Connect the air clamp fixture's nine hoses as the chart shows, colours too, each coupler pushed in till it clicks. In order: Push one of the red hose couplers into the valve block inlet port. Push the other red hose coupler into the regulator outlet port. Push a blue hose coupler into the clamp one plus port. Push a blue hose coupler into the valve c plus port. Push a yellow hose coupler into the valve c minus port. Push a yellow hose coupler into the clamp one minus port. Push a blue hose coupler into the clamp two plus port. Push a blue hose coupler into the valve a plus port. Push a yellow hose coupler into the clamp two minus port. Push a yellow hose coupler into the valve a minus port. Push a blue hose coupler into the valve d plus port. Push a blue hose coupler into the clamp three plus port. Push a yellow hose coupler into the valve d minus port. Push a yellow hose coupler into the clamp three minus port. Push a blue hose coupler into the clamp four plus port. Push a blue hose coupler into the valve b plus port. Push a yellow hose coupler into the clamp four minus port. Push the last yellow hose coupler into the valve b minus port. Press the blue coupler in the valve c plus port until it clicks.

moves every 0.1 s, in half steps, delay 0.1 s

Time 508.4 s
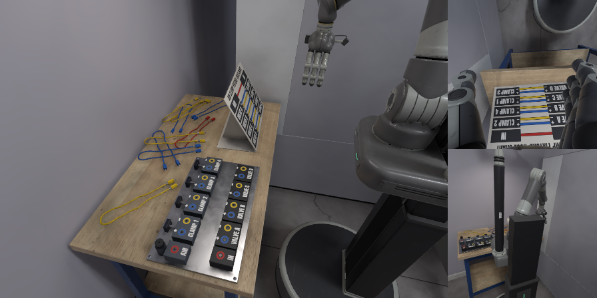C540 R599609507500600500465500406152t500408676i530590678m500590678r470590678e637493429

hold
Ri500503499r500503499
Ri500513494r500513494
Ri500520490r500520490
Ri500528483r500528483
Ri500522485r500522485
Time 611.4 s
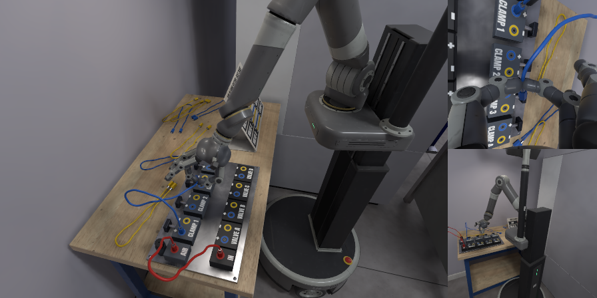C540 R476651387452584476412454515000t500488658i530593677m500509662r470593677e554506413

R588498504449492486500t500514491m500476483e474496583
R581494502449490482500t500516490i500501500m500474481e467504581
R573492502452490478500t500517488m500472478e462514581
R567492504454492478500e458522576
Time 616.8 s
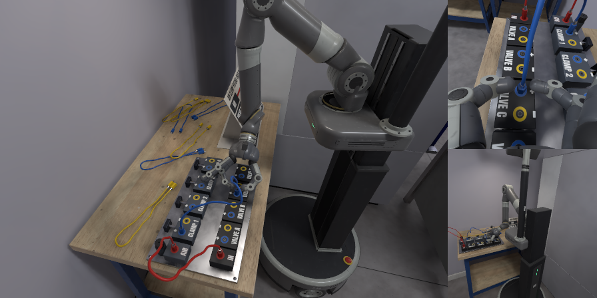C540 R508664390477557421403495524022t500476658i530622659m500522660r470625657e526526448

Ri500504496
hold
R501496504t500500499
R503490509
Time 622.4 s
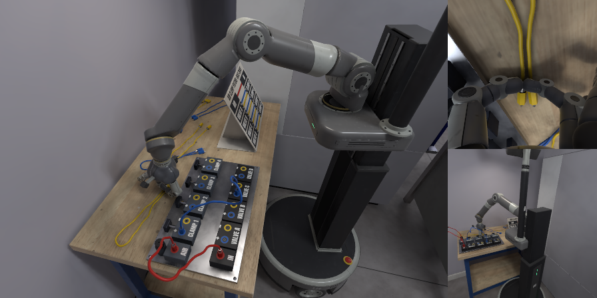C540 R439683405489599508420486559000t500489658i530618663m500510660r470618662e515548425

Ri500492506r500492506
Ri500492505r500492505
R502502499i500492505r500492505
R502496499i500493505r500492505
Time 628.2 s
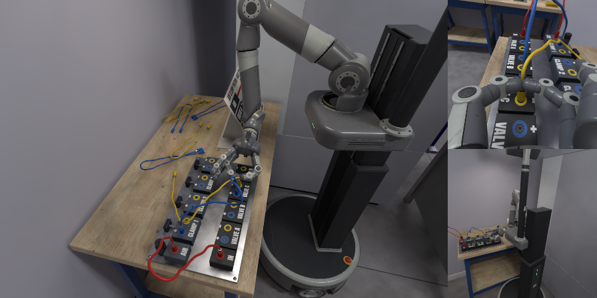C540 R511661399475535410403494525000t500489660i530594677m500509661r470593677e526540481

R498518505
R498520505i500501499
hold
hold
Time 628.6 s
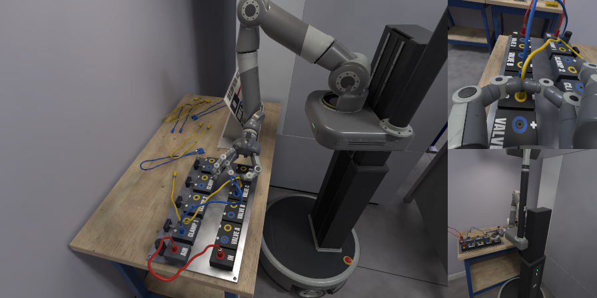C540 R511662400475535410403494524000t500489659i530594676m500509661r470594677e525541482

hold
hold
hold
Rt500517487i500502499m500474481r500502499
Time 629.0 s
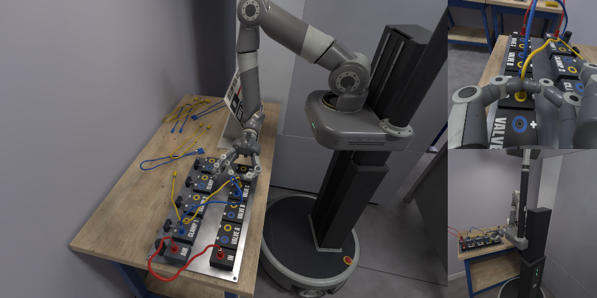C540 R511662400475535410403494524000t500489659i530594676m500509661r470594677e525541482

Rt500507493i500512494m500487490r500513493
Rt500494497i500519490m500504497r500517491
Rt500488499i500523486m500511499r500521487
Rt500487500i500519487m500513501r500518488
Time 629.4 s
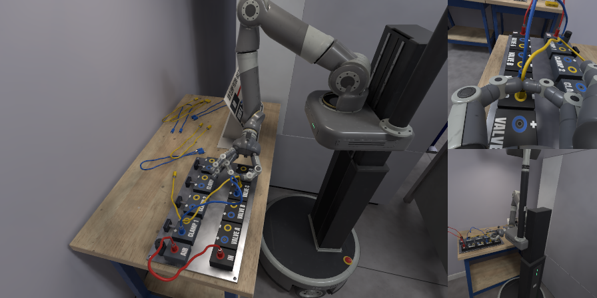C540 R511663400475535410403494525000t500488658i530605671m500510659r470605671e525541482

R499510503t500491501i500512490m500513503r500514489
Rt500496500m500512504
Rm500507503
Rm500499500
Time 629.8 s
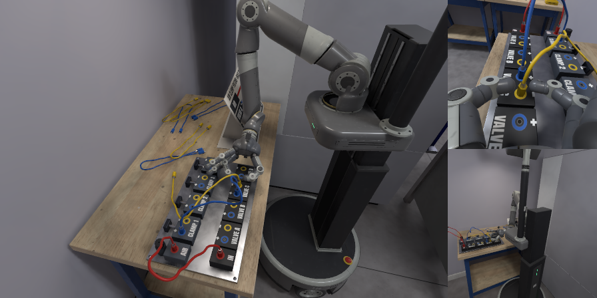C540 R511664401475536410403494525023t500477658i530623658m500523660r470623658e525542482

hold
Rt500501500m500496499
Rm500498500
hold
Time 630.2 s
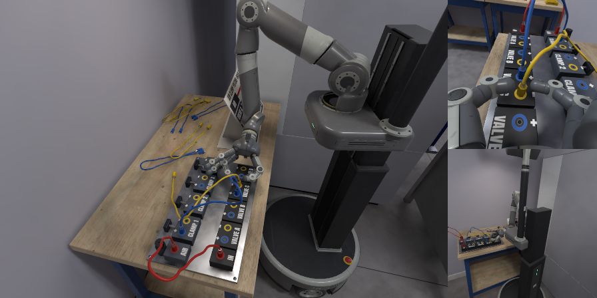C540 R511664401475536410403495525023t500476657i530624657m500522660r470625657e525542482

R501498502
R503494508
R506488517
R507482527
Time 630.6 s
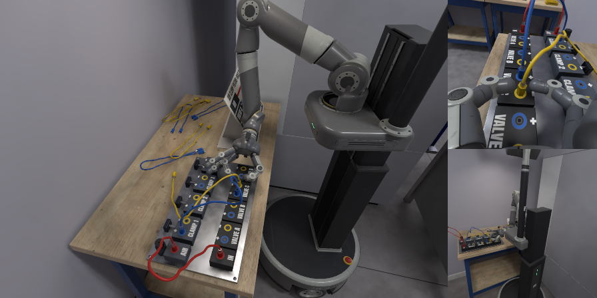C540 R511663402475536410403495525021t500477657i530624657m500521660r470625657e525542482

R504470535502498499500e522458497
R493452541509496497500
R478440533518494496500e555402464
R462434524524490496500e565394448
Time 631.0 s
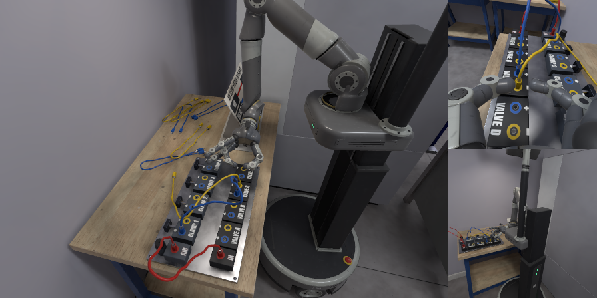C540 R510655410477541412403495523021t500477657i530624657m500521660r470625657e531531481

R449430518528488495500
R433430515534486495500
R416432514540484495500
R400444517546484497500
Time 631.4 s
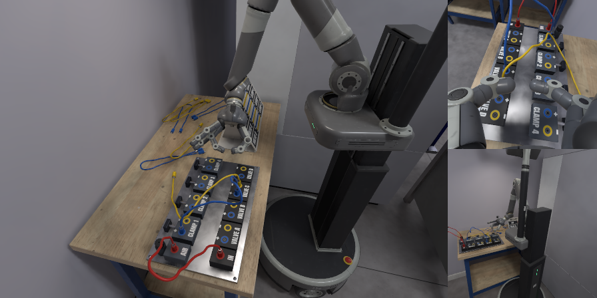C540 R498640414487561422401494512021t500477657i530624657m500521660r470625657e545509466

R388464519546484499500
R382484520546484499500
R380500520547484501500
R390520519547484503500
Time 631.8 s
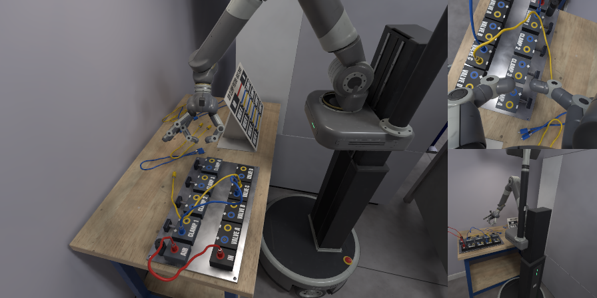C540 R474634419496584446400494498021t500477657i530624657m500521660r470625657e547505451

R400538516547484507500
R413564511548484509500
R427588508548484509500
R439600506544484510500
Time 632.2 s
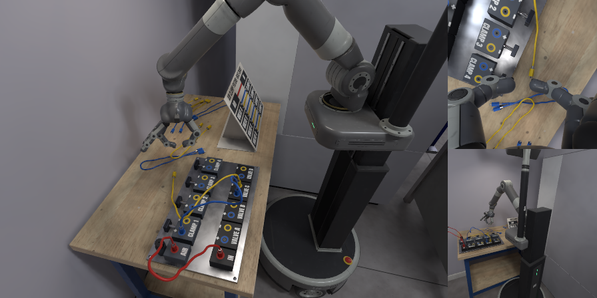C540 R455642423498596473401494486021t500477657i530624657m500521660r470625657e535515437

R449602505542486511500e460580402
R460594505536488511500e472582393
R469584502527490510500e484578404
R482562502517494507500e492560433
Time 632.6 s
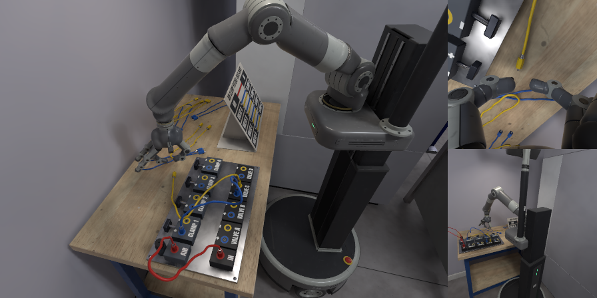C540 R442665426493600504404494473021t500477657i530624657m500521660r470625657e525533417

R495540504e497536461
R501520502503498503500e500516481
R502510499
hold
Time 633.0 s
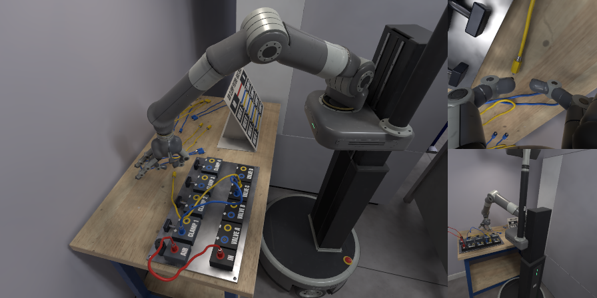C540 R440672426490599509405493470021t500477657i530624657m500521660r470625657e524542408

hold
R506512485500504500500m500498500e504512480
R512524466500506500500m500497499e507524459
R512532460503506501500t500506498i500497503m500489495r500496503e509530452
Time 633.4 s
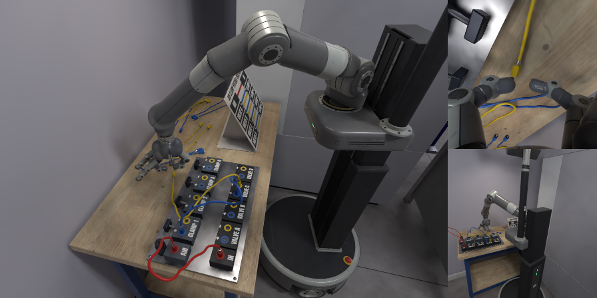C540 R441674424490599509404493472020t500477657i530624657m500520660r470625657e524543406

R510534467503506501500t500501500i500500501m500497499r500499500e508532457
R505532484t500507497i500496503m500490495r500496503e502532470
R501526496t500501501i500501499m500503503r500503498e499526484
R500520500t500502499i500499501m500497500r500500501e499518490
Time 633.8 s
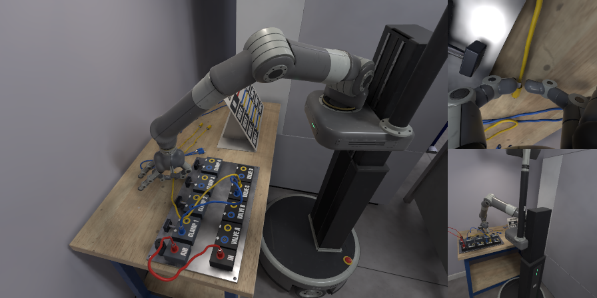C540 R443681418490599511403493475007t500481656i530622659m500512656r470622659e525550397

R501512502t500499502i500503497m500506504r500502498e499514492
R502504499m500504502r500501499e501506496
Re501502497
R500500500i500501499
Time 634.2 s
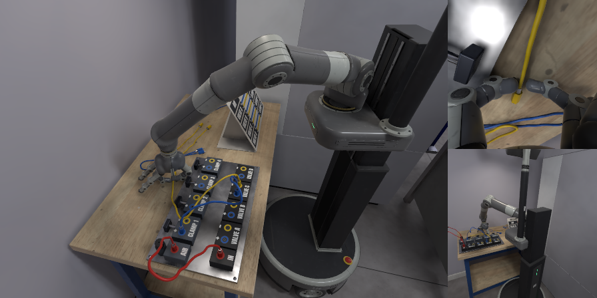C540 R443683418490599510403493475012t500481658i530624657m500516660r470624657e525553395

Rt500499500
Rt500505500m500496500
Rm500495500
Rm500495500
Rt500504500m500495500
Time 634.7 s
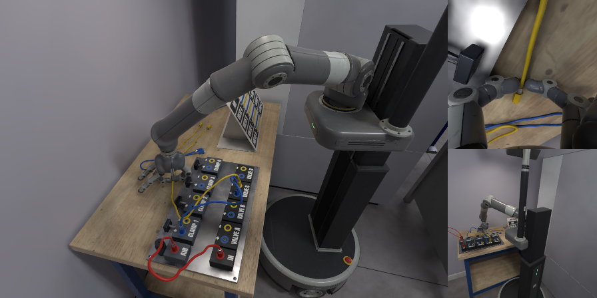C540 R443683418490599510403493475006t500485658i530624656m500514660r470625657e525553395

Rt500504500m500495500
Rm500494500
Rt500502499m500497499
Rt500507496i500499502m500488493r500497503
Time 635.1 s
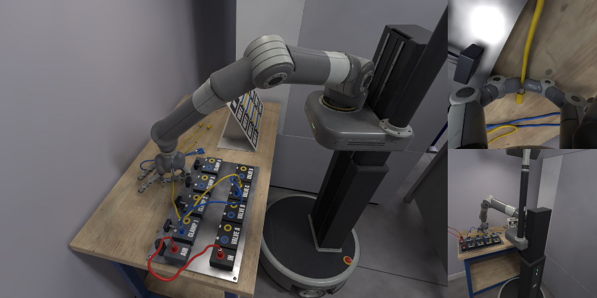C540 R443683418490599510403493475002t500486659i530624656m500512662r470625657e525553395

Rt500513491i500496504m500478485r500493506
Rt500518487i500493506m500472479r500493506
Rt500516490i500493506m500476483r500492506
Rt500512493i500492506m500482488r500492506
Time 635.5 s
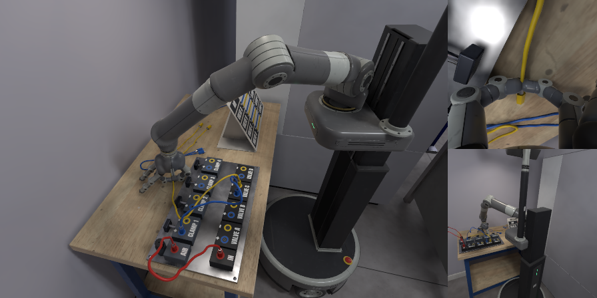C540 R443683418490599510403493475000t500488657i530620661m500507659r470619662e525553395

Rt500508495i500492506m500488493r500492506
Ri500492506r500492505
Rt500509495i500492505m500487493r500492505
Ri500492505m500486492r500492505
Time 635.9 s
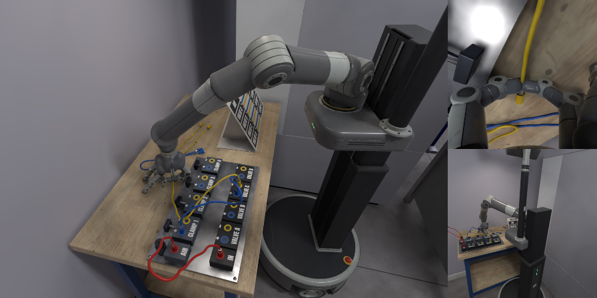C540 R443683418490599510403493475000t500488657i530612667m500507659r470609669e525553395

Rt500507496i500492505m500489494r500492505
R503496501t500509495i500492505m500486492r500493504
R503488501t500511493i500492505m500483490r500496502
R500480500t500513492i500492504m500481488
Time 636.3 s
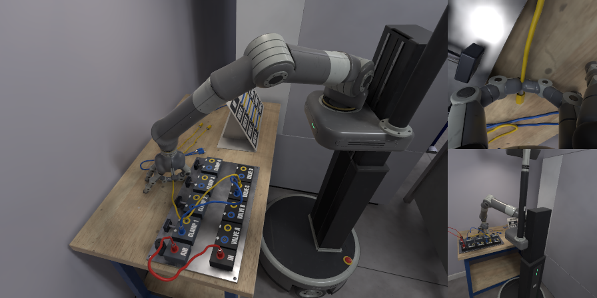C540 R443682418490599510403492475000t500488658i530606671m500507659r470600675e526553395

R500474500t500510494i500494503m500485491r500497501
R500468500t500508496i500495502m500489494
R500464500t500508495i500495502m500488493r500497501
R500468500m500487493r500497501
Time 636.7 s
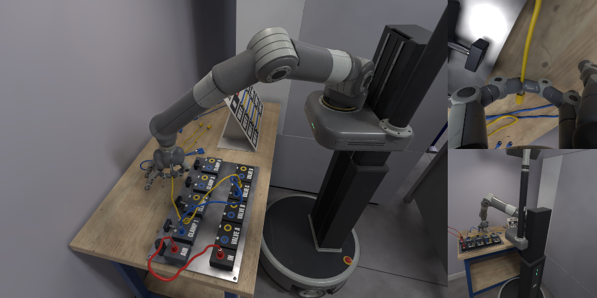C540 R443676418490599510403493475000t500488658i530598675m500507659r470596676e527549395

R501476502t500509494i500497501m500487492
Rm500486492r500499500
R500496500t500510494
Rm500485491
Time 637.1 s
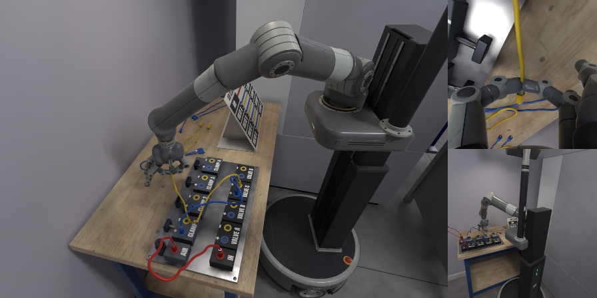C540 R443672418490599510403493475000t500488658i530594676m500507659r470594677e529546395

hold
R501498497497500499500t500511493m500484490
R507492485489496498500m500483490
R515484469477494495500t500512493m500483489
R522474452464490493500t500513492i500501500m500481488
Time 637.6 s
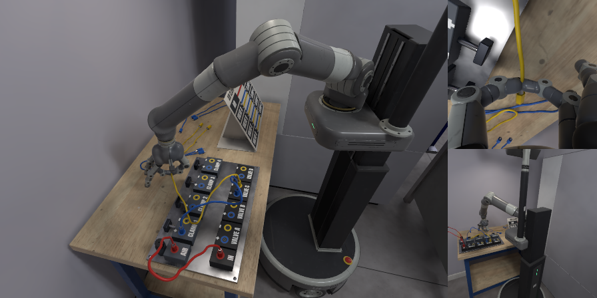C540 R444671416491599507404493474000t500488658i530594676m500507659r470594676e529545396

R528468440454486490500t500514491m500479486
R530466435451486487500t500516490m500477484
R530466433451486485500t500517489m500475482e478476584
R529466431449484486500e476490582
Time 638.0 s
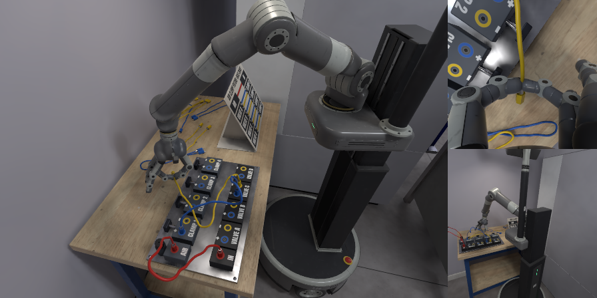C540 R449666405497598481406491468000t500489658i530595676m500507659r470594676e527535410

R529464431448484484500
R529466431449484482500
R529468431449484482500
R529470431449482482500
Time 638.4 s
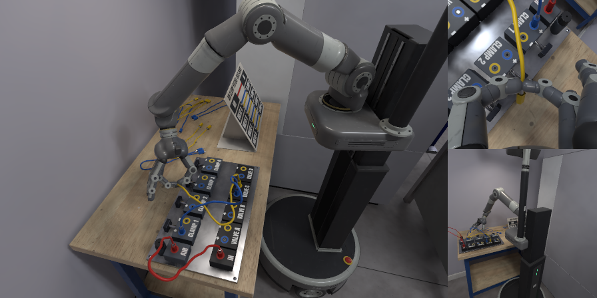C540 R457657387514582444409488460000t500489658i530595676m500507659r470594676e521536424

R529470431451482481500
R529472431453484480500
R528478433456484481500
R523494445463486485500
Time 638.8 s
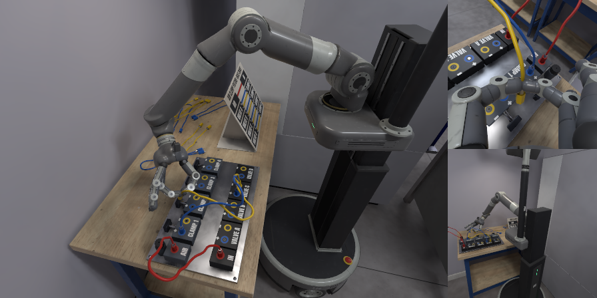C540 R463650371532555423413485453000t500489658i530595676m500507659r470594676e515546434

R519510457475492488500
R515524469487496492500
R512530481
R507524489497500499500
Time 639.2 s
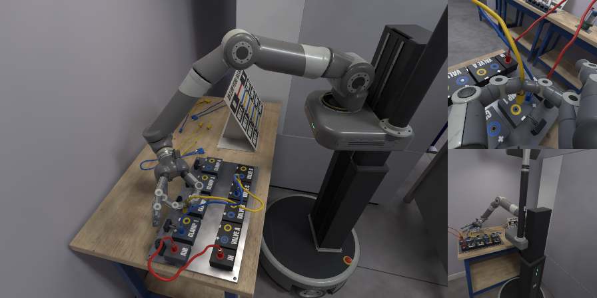C540 R468651361542537417415483450000t500489658i530595676m500507659r470594676e510559436

R504514494
R501506497
hold
hold
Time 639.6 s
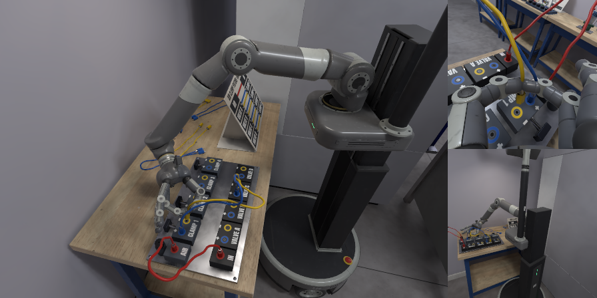C540 R469655359542535416415483450000t500489658i530595676m500507659r470594676e509562435

R498506505
R497512510
R496516512
R495516510
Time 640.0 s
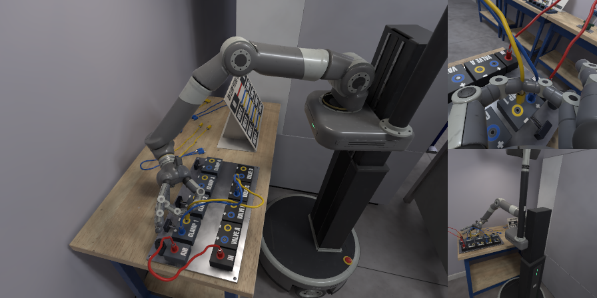C540 R469656360542535416415483450000t500489658i530595676m500507659r470594676e509564435

R498514505
R501512502
R500508500
R500506500
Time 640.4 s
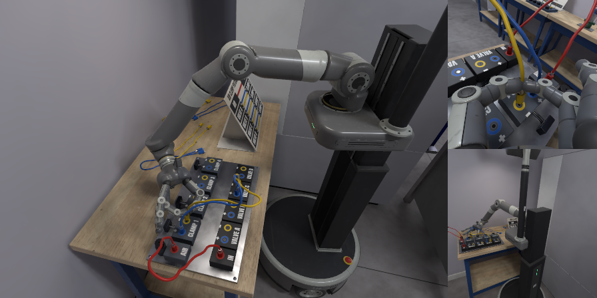C540 R468659361542535416415483450000t500489658i530595676m500507659r470594676e508567436

R500506500
R500506500
R496506501
R491506505
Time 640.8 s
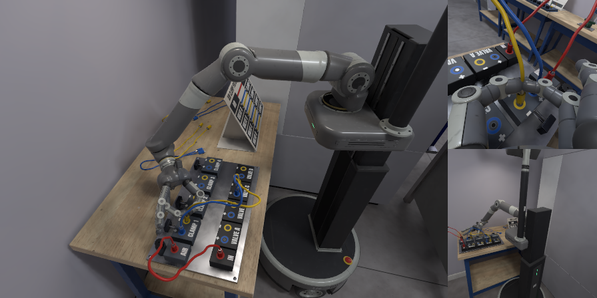C540 R468661361542535416415483450000t500489658i530595676m500507659r470594676e508568435

R489506506
R489508506
R493514504t500516489m500475483
R496518501t500514491i500501499m500478486r500502500
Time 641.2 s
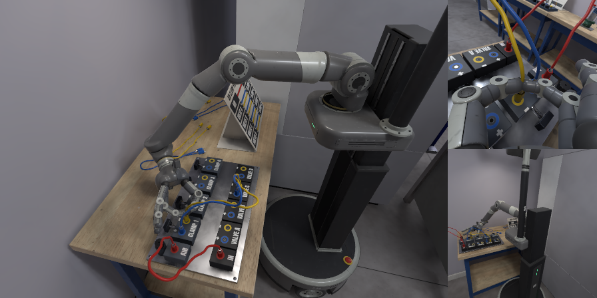C540 R466661362542535416415482450000t500489658i530595676m500507659r470594676e508570436

R500518500t500512492i500503499m500481488r500504499
R504520499t500509494i500505497m500484491r500505497
R502520499t500507496i500507496m500488494r500507496
Rt500505497i500509495m500491496r500509495
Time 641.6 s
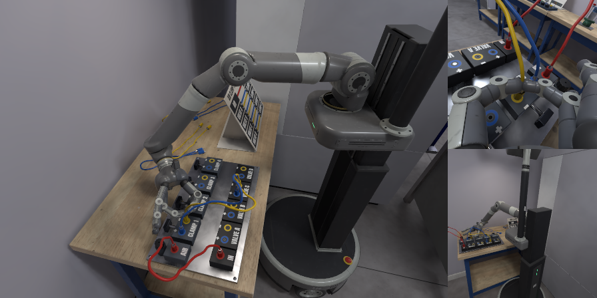C540 R465663362542536416415482450000t500489658i530598675m500508659r470598675e508572436

Rt500503498i500510495m500495498r500510494
Ri500510494r500510494
Ri500508495m500495498r500508495
Rt500500499i500508495m500499499r500508495
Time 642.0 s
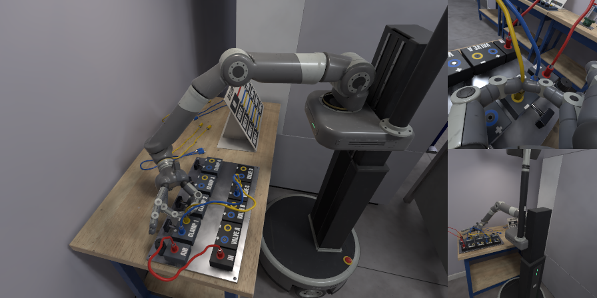C540 R465663362542536416415482450000t500488658i530609669m500509660r470609669e508572436

Rt500494500i500510493m500506500r500510493
Rt500490501i500510492m500511500r500511491
Rt500490501i500507494m500510500
Rt500493500m500508500
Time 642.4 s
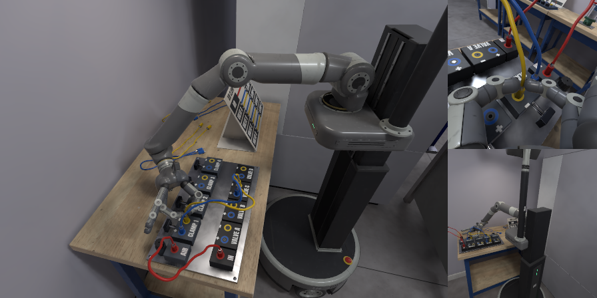C540 R465664362542536417415483450008t500483658i530620661m500515660r470621660e507573436

Rt500497499i500502498m500503500r500505496
hold
hold
Ri500502498r500501499
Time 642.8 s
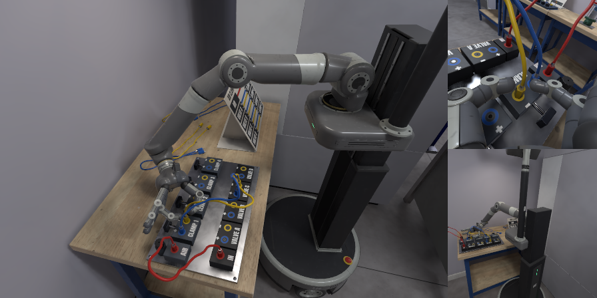C540 R465665362542536416415483450021t500477658i530623659m500522660r470624658e507573436

Ri500503497
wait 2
R498496505
R496492512
R491484522
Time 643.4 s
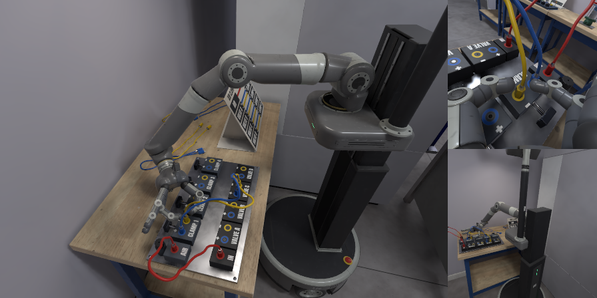C540 R465665362542535416415483450022t500477657i530622659m500522660r470625657e507573436

R486476534499500503500
R482472553499498509500
R482470572501496515500
R487474591500494525500
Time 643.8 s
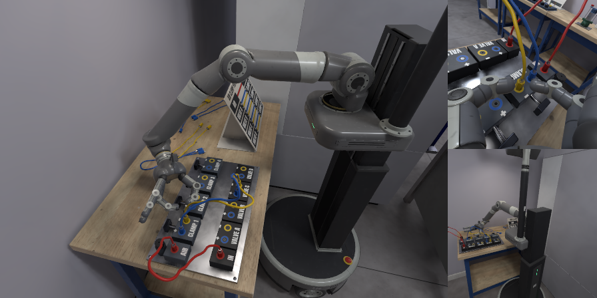C540 R462660370541537416416480450022t500477657i530622659m500522660r470625657e508570440

R490478605499490534500
R494478612501488540500
R495480616504488541500
R496484618504486541500
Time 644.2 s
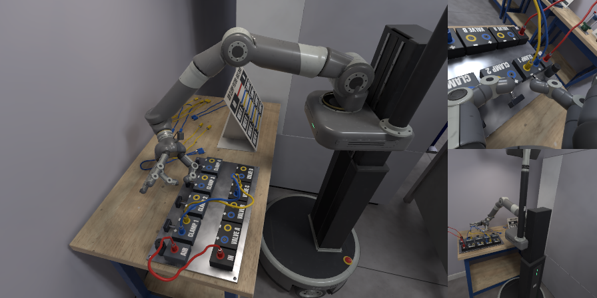C540 R460655393536546419427460445022t500477657i530622659m500522660r470625657e510558449

R495486616505482540500e518460540
R494490616507482540500e518464540
R494494618507482538500e516472533
R496496618509480537500
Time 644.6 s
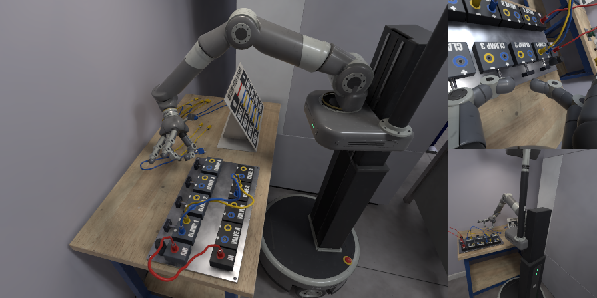C540 R458652419528559424450442436021t500477657i530622659m500522660r470625657e514548457

R495498616510480537500
R494498616510480535500
R495498616512478534500
R496500618513478531500
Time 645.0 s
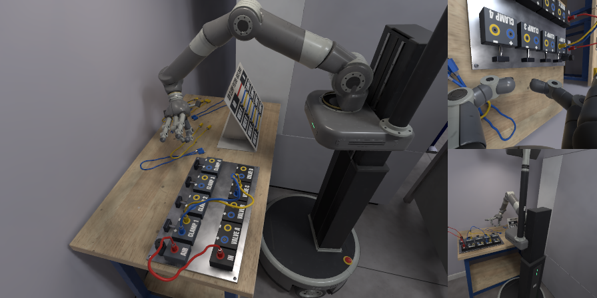C540 R457651446520570432478436427021t500477657i530622659m500522660r470625657e517544464

R495500616515476531500
R494500616516476528500
R493500615516476528500
R494502616515474526500e512506534
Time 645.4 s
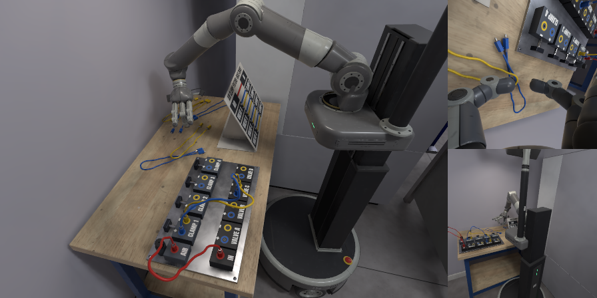C540 R456651472514581443507442419021t500477657i530622659m500522660r470625657e519543470

R495506614517474524500e508512535
R495518614519474523500e502520531
R494526610520472521500e499528528
R493534608521472518500e498538530
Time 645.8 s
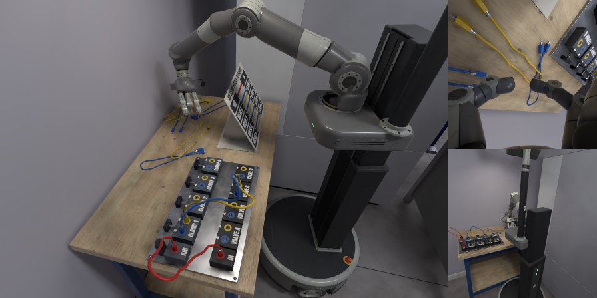C540 R454653498508589455534455417021t500477657i530622659m500522660r470625657e521547478

R493540608520472516500
R494544606520472514500
R493544597520474514500
R494544576517480511500
